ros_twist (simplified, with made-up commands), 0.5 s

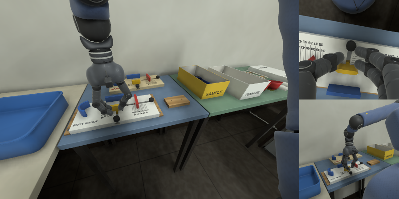R 455 90 78, 0 1 -100, -25 97 1, 20, tips 0 -21 176, 15 20 178, -15 22 178. Base. Camera 141 -12 335, 80 -9 -59, -11 -99 0

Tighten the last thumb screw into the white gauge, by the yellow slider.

twist: {linear: {x: 0.051, y: 0.009, z: 0.005}, angular: {x: 0.00, y: -0.02, z: 1.72}}
gripper: {position: 0.021}
thumb: {thumb_x: 0.000, thumb_y: -0.002, thumb_z: 0.002}
index: {index_x: 0.000, index_y: 0.000, index_z: 0.000}
middle: {middle_x: 0.000, middle_y: 0.000, middle_z: 0.000}
cmd_vel: {linear: {x: 0.000, y: 0.000}, angular: {z: 0.000}}
